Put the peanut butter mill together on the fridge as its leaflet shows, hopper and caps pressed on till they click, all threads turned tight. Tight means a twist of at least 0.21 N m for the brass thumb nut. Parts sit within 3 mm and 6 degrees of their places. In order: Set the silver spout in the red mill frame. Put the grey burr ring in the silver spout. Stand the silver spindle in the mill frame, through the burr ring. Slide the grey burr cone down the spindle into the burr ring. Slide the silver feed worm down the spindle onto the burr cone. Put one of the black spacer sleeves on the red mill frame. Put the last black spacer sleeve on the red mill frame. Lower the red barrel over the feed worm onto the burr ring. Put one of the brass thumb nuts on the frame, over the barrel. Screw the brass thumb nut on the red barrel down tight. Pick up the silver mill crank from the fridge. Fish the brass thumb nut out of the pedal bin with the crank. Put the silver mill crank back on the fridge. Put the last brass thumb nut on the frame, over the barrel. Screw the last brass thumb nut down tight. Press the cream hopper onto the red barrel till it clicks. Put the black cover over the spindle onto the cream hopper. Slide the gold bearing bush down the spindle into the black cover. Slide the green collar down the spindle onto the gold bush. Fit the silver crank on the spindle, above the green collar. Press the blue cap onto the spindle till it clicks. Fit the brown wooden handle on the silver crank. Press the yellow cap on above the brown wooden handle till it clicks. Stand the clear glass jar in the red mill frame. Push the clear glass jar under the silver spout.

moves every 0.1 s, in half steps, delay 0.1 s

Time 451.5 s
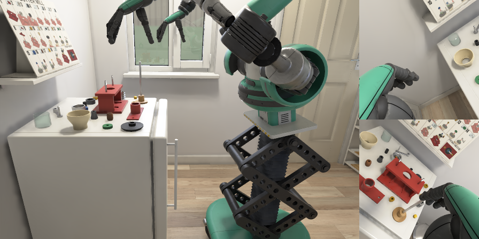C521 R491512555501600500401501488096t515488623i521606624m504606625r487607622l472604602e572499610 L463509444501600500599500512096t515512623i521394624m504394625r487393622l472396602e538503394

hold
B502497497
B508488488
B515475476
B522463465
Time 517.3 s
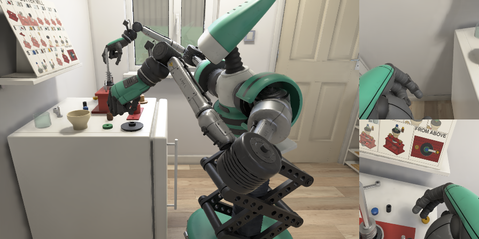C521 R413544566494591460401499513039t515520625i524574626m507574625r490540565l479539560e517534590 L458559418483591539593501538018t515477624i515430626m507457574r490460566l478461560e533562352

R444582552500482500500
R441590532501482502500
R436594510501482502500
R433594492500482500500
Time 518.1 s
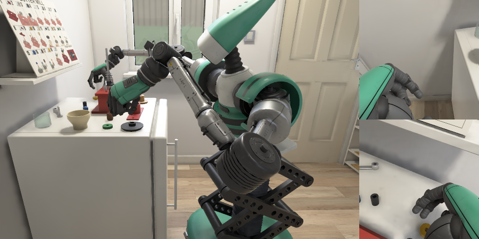C521 R389578566506591459401500486039t515520625i524574626m507574625r490540566l479539560e493534577 L458559418483591538593501538018t515477624i515430626m507457574r490460566l478461560e533561352

R459536400500482500500e448528460
R470512391498482501500e460510463
R484492400498484501500
R497480418498486501500
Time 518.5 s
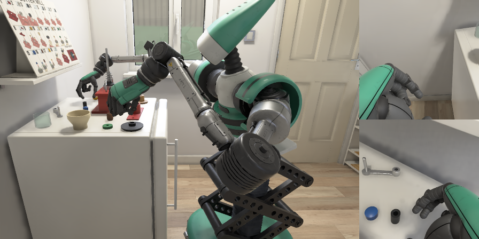C521 R383582546511591460403500474039t515520625i524574626m507574625r490540566l479539560e484537569 L458559418483591538593501538018t515477624i515430626m507457574r490460566l478461560e533562352

R503484452
R502492480500496500500
hold
hold
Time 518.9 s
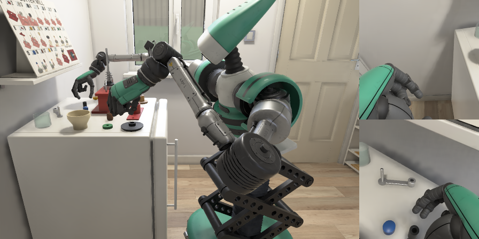C521 R383581540513591460405500470039t515520625i524574626m507574625r490540566l479539560e483536567 L458559418483591539593501538018t515477624i515430626m507457574r490460566l478461560e533562352

hold
R498514501t500505500i500495500m500495500
R496530501498500501500t500505499i499497499m500498499r500500499
R496540501t500502500i500498500m500498500r499500500
R497538502t500501500i500499500m500499500r499500500
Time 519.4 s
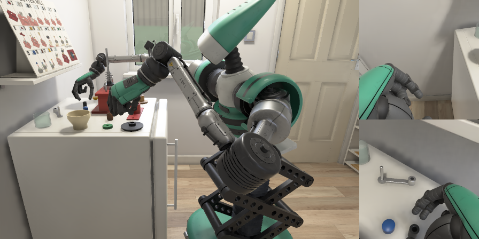C521 R383585540512591460405500470032t515524624i524570625m507571625r490540566l479539560e483538567 L458559418483591539593501538018t515477624i515430626m507457574r490460566l478461560e533562352

R498524501t500505499i500497500m500497500r500500499l500500499
R500510500t500501500i500499500m499500500r501500500l501500500
R502500499t500505499i499498499m500498499l500500499
Rt500498500i500501500m500501500r500500501l500500501
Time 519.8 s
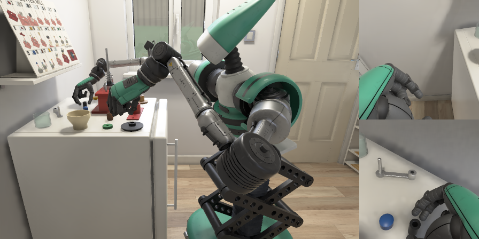C521 R382589540512591460405500470028t515526624i524569625m506570625r490540566l479539559e482539567 L458559418483591539593501538018t515477624i515430626m507457574r490460566l478461560e533562352

Rt500503500i500498500m500498500r499500500l500500499
Rt500506499i500496500m500496500r500500497l500500498
Rt500500501i500499500m500499500r500500501l501500500
Rt500502500i500496500m500496500r500500501l500500501
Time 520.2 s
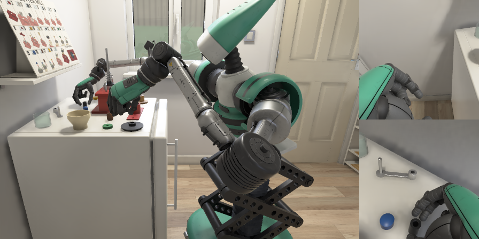C521 R383589540512591460405500470022t515530623i524566625m506567625r490540564l478539558e483539568 L458559418483591539593501538018t515477624i515430626m507457574r490460566l478461560e533562352

Rt500501501i500497501m500496501
Rt500504500i500496500
Ri500495500m500495500
Rt500504500i500494500m500494500
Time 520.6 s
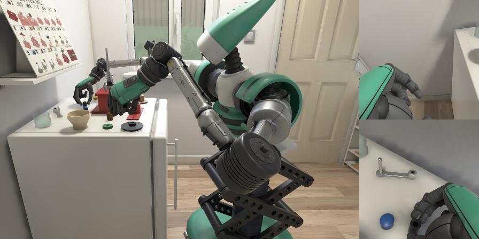C521 R383589540512591460405500470017t515531624i524563625m506563626r490540566l478539560e483539568 L458559418483591539593501538018t515477624i515430626m507457574r490460566l478461560e533562352

Rt500504500
Rt500499500i500499500m500495500
Rt500503499i500498499m500499499
Rt501508498i499496498m500497498r500500498l501500499
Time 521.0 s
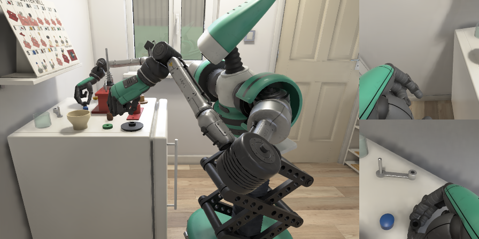C521 R383589540512591460405500470013t515531625i524559626m506558626r490540566l478539560e483539568 L458559418483591539593501538018t515477624i515430626m507457574r490460566l478461560e533562352

Rt501512497i499495498m500497498r500500497l501500497
Rt501509498i499496499
R500496500i499495499r500500497
R501482502r500500497l501500498
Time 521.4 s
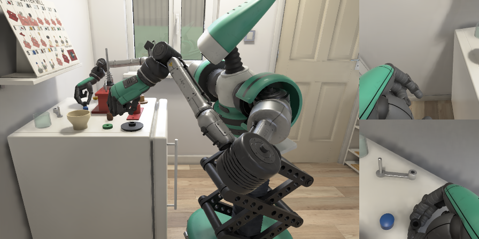C521 R383589540512591460405500470011t515533624i524559626m506559625r490540563l479539557e482539568 L458559418483591539593501538018t515477624i515430626m507457574r490460566l478461560e533562352

R504464505l501501498
R516450518500502500500t500509497r500500497l500500498
R529444533l500500498
R539436546500504500500r500501497l500500498
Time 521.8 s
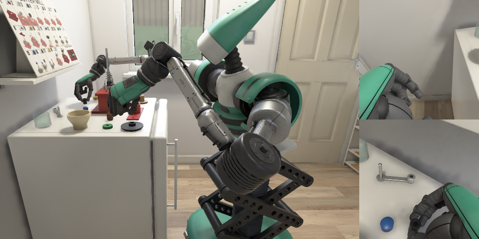C521 R384582542512591459404500471011t515533624i524559626m506559625r490540560l479540555e486536571 L458559418483591539593501538018t515477624i515430626m507457574r490460566l478461560e533562352

R543426550500504500500t501510497i499494498m500496498l500501498
R543414545502504499500t501511497m500495498r500501498l500501498
R540406535500504497500i499493498r500501498
R539402520499504498500l500501499
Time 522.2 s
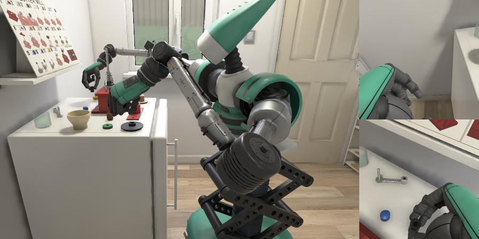C521 R392566551511591459404500474011t515533624i524559626m507559625r490541558l478541552e494532577 L458559419483591539593501538018t515477624i515430626m507457574r490460566l478461560e533562352

R542406515500506500500m499495498r500501499l500501499
R554424516
R563444524502504499500
R563468531r499502499
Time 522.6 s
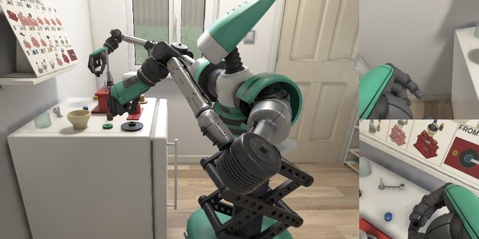C521 R401549555509591459403499477010t515533624i524558626m506558625r490542556l478542551e502530582 L458559418483591539593501538018t515477624i515430626m507457574r490460566l478461560e533562352

R555484531500502497500
R533496519
R513500507
R503500500500500500500
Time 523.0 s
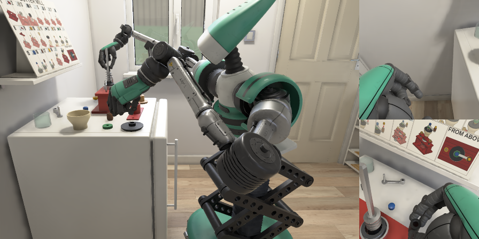C521 R410546560509591459402500479010t515533624i524558626m506558625r490543556l478542551e507534586 L458559419483591539593501538018t515477624i515430626m507457574r490460566l478461560e533562352

hold
hold
hold
R508506497
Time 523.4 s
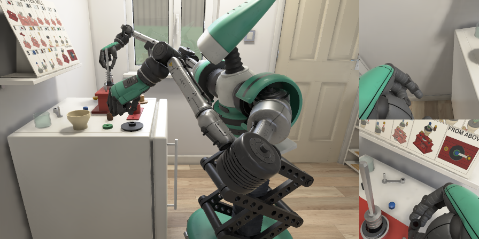C521 R411546560509591459402500479010t515533624i524558626m506558625r490543556l478542551e508534587 L458559418483591539593501538018t515477624i515430626m507457574r490460566l478461560e533562352

R516512495
R522516493500500503500t502512496
R522516493
R513512494
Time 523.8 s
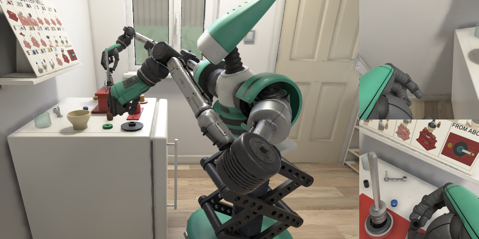C521 R414549558508591459402499479010t515533624i524559626m506558625r490543556l478542551e511540589 L458559418483591539593501538018t515477624i515430626m507457574r490460566l478461560e533562352

R503508498
R499508498
R497510500
R500510500
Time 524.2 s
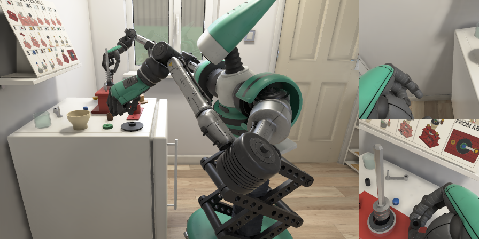C521 R414551558508591459402499479010t515533624i524559626m506558625r490543556l478542551e511541590 L458559418483591539593501538018t515477624i515430626m507457574r490460566l478461560e533562352

R500512500
R500524500
R500536500
R500546500
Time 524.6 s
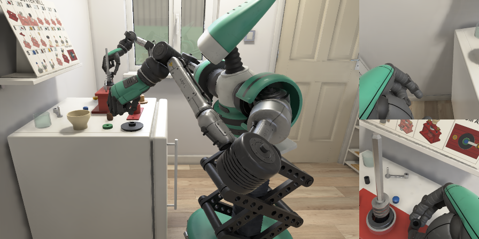C521 R414556558508591459402499479010t515533624i524559626m506558625r490543556l478542551e512544590 L458559418483591539593501538018t515477624i515430626m507457574r490460566l478461560e533562352

R501548502501500502500
R500542500
R500530500
R500516500
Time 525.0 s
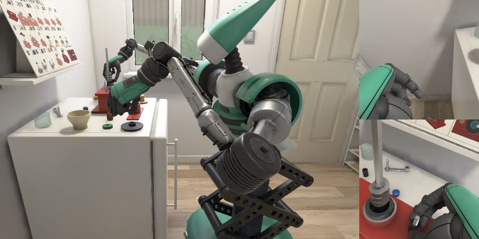C521 R414564558507591459402498479010t515533624i524559626m506558625r490543556l478542551e513549591 L458559418483591539593501538018t515477624i515430626m507457574r490460566l478461560e533562352

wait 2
Rt501505499i499496499m500498500
Rt499500500i500499500m500499500
Rt500499500i500501500m500501500
Rt500499500i500502500m500502500
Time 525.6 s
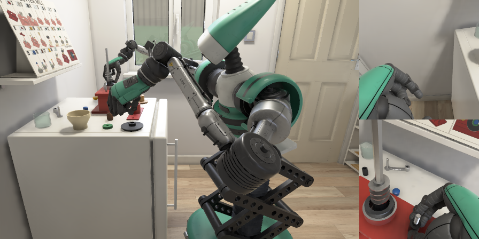C521 R414565558507591459402498479012t515532624i524559626m506558625r490543556l478542551e513549592 L458559418483591539593501538018t515477624i515430626m507457574r490460566l478461560e533562352

Rt500498500i500503500m500503500
Rt500498500i500503500m500504500
Rt500491500i500510500m500510500r500498504l501498502
R500494500t500491500i499510499m500510500r500499503l501497503
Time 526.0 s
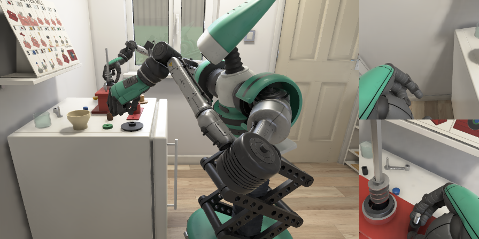C521 R414565558507591459402498479020t515528624i524564626m506563625r490543556l478541551e513549592 L458559418483591539593501538018t515477624i515430626m507457574r490460566l478461560e533562352

R500474500t500494500m500508500r500498507l501498505
R502448499r500500504
R508416497504496502500i500501500r500499503
R512398493510492503500r500500502l500500502
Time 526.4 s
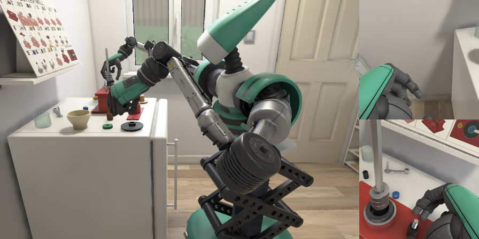C521 R415556558507591460402498478034t515522624i523572625m506571625r490541562l479539556e512544591 L458559418483591538593501538018t515477624i515430626m507457574r490460566l478461560e533562352

R522388485512486503500r500500502
R534390478515484503500r500500502l500500502
R549402469517484505500r500500502
R562414456517484505500l501500502
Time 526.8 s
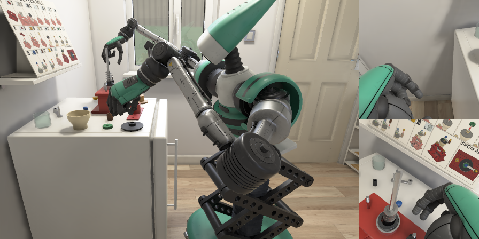C521 R421535554508595470405498468034t515522624i524572625m506571625r490541564l478539558e511532588 L458559418483591539593501538018t515477624i515430626m507457574r490460566l478461560e533562352

R572434440517484505500r500499501
R578454428517484505500r500499501
R574476413516484508500
R564492403515482506500
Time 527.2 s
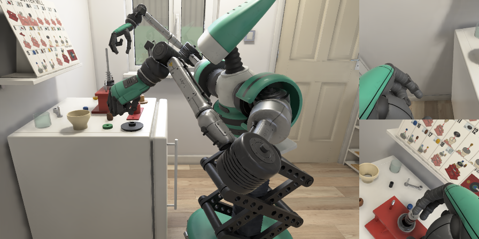C521 R435525541507598482409499458034t515522624i524572625m506571625r490540566l479539560e514530588 L458559418483591539593501538018t515477624i515430626m507457574r490460566l478461560e533562352

R545508393515482506500
R526516388515482506500
R500526388515484509500
R477530391515484509500
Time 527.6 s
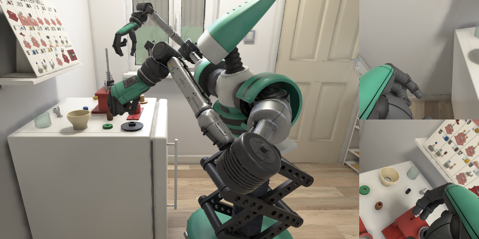C521 R441527520503600494415500447034t515522624i524572625m506571625r490540566l479539560e513523585 L458559418483591538593501538018t515477624i515430626m507457574r490460566l478461560e533562352

R453536399512484508500
R437540407512484508500
R423546423512484511500
R415550435512484511500
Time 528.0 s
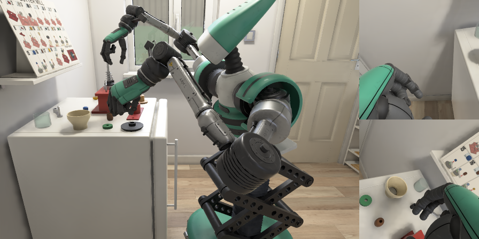C521 R430535502498600504421501438034t515522624i524572625m506571625r490540566l479539560e505511573 L458559418483591538593501538018t515477624i515430626m507457574r490460566l478461560e533562352

R411556448510484513500
R410562457511484514500
R410570470511484514500
R411576478510486513500
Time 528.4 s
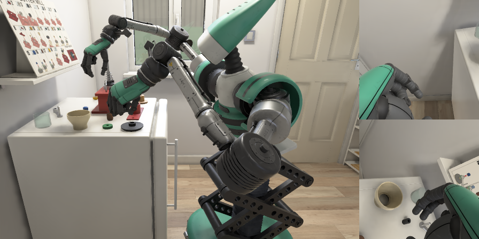C521 R412547493489599512429501430034t515522624i524572625m506571625r490540566l479539560e494510562 L458559418483591538593501538018t515477624i515430626m507457574r490460566l478461560e533562352

R414584489
R419588495501496504500
R427594504
R433596509500500503500
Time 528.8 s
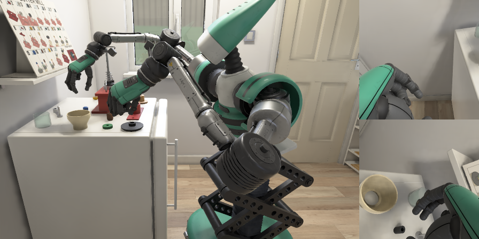C521 R396564491486598514432501427034t515522624i524572625m506571625r490540566l479539560e485515555 L458559418483591538593501538018t515477624i515430626m507457574r490460566l478461560e533562352

R443596515
R454584516
R473554514
R488522507
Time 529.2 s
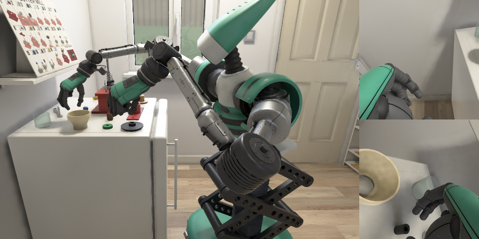C521 R387580494486598514432501427034t515522624i524572625m506571625r490540566l479539560e479523552 L458559418483591538593501538018t515477624i515430626m507457574r490460566l478461560e533562352

hold
hold
hold
R500514503t500501500
